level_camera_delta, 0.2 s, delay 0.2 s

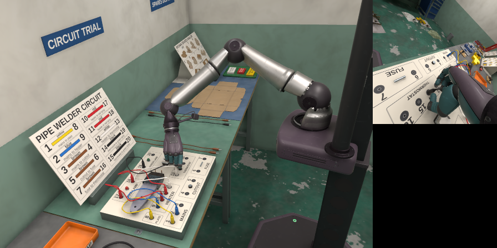R -79 748 966, 0 100 0, 10 0 -99, 11, tips 17 28 107, 18 66 108, 6 43 74, -10 40 65, -22 40 56. Base. Camera 1591, -3 50 87, 100 7 0

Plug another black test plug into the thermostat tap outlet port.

R500467498500500500501t500500500i500500500m500502504r500500501l500500502 B500500500
